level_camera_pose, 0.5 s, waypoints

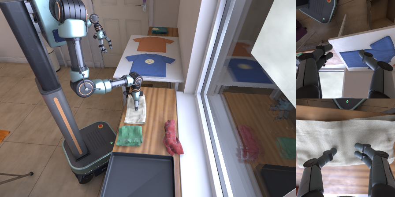R -72 819 849, 0 100 2, -3 -2 100, 44, tips 0 -31 146, 12 30 146, -12 30 146. L -322 604 1293, 33 92 -22, 41 7 91, 65, tips 0 42 145, 12 -40 146, -12 -40 146. Base. Camera 846, 1 66 75, 100 -1 0
R482705462500600502497498600044t500500500i500500500m500500500 L419651573533592478541507591065t500500500i500500500m500500500 B500500500

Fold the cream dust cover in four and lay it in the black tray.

R482708462500600502497498600044 L420651573533592478541507591065
